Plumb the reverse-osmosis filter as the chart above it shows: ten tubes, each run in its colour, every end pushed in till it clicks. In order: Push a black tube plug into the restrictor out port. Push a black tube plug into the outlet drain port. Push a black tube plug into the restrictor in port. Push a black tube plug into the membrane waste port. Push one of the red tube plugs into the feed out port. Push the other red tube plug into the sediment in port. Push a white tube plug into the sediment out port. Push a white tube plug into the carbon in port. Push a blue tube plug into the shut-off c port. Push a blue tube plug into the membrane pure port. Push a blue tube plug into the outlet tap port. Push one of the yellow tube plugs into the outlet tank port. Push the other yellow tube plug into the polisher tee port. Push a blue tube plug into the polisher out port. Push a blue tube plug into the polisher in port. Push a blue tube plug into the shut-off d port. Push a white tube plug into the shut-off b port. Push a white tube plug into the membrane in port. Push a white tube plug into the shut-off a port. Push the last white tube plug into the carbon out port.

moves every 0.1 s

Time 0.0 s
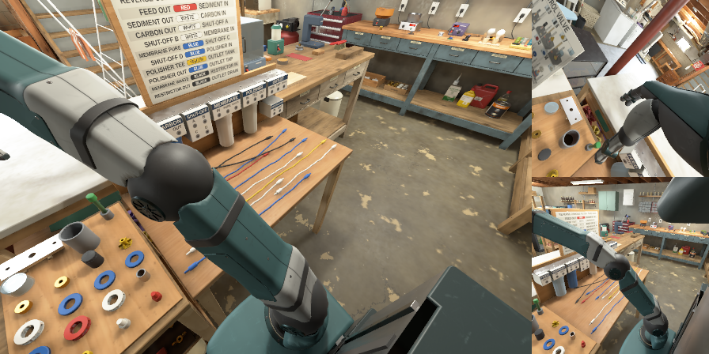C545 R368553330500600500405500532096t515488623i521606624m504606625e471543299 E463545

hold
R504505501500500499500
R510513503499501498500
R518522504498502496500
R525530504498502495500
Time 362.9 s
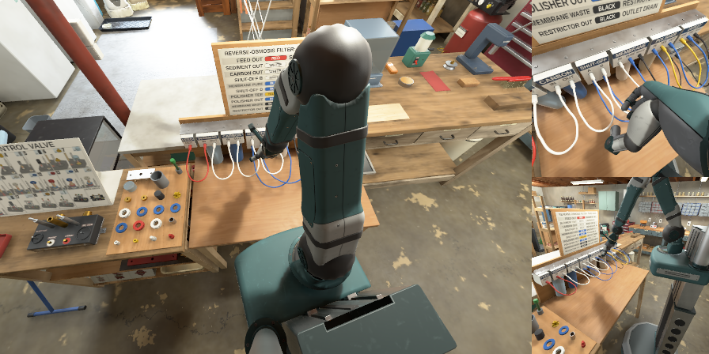C558 R493664379440580501560544567021t517521606i517572608m506543574e521534316 E482558

R527486475504487492500
R520490482501490493500
R513493488499493495500
R508496494499496497500
R504498498
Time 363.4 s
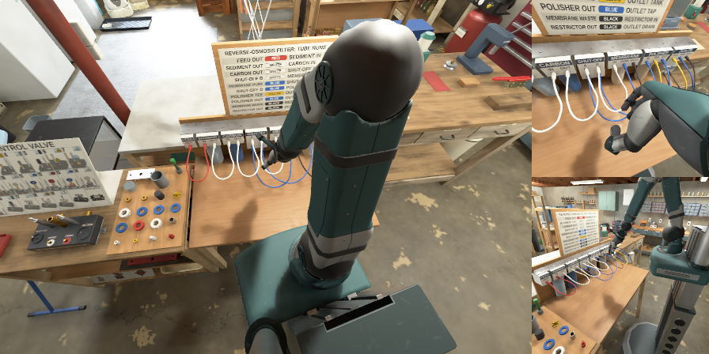C558 R503659370449586495552536577021t517521606i517572608m506543574e526529305 E482558

hold
hold
R500500500
hold
hold
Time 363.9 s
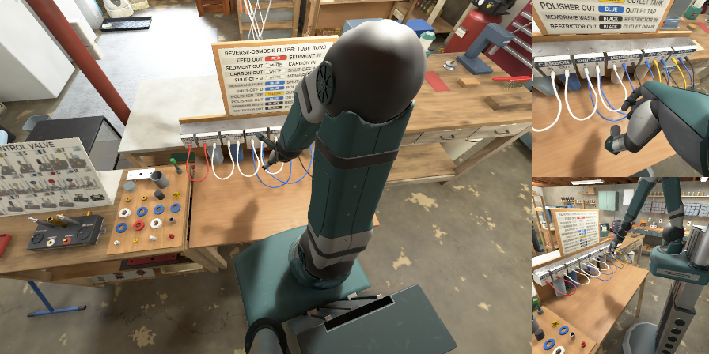C558 R503659370449586494552536577021t517521606i517572608m506543574e527529305 E482558

hold
hold
hold
hold
hold
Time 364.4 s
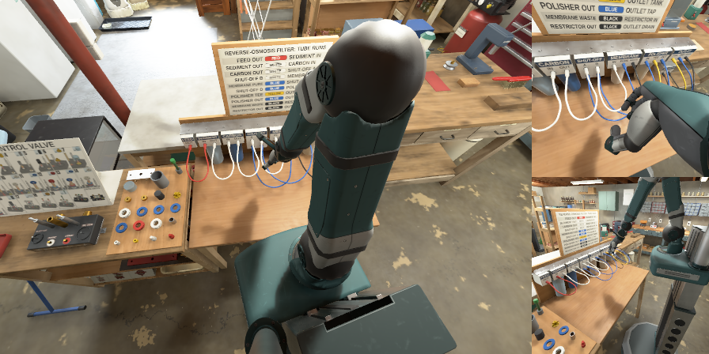C558 R503659370449586494552536577021t517521606i517572608m506543574e527529305 E482558

done
